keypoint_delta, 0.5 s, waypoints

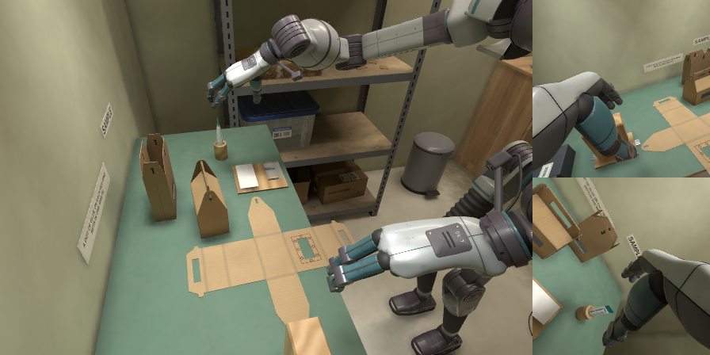R -92 433 928, -26 88 40, -93 -10 -36, 119, tips 22 -11 153, 30 127 154, 6 129 154. L 158 416 296, -27 92 28, 95 21 24, 90, tips 21 -3 153, 30 -113 155, 6 -113 154. Base. Camera 697, 0 62 78, 100 0 0

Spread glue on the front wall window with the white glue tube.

R487525510486498496513501506t500508500i500492500m500491500 L500500500495499499504501501t500500500i500500500m500500500 B500500500
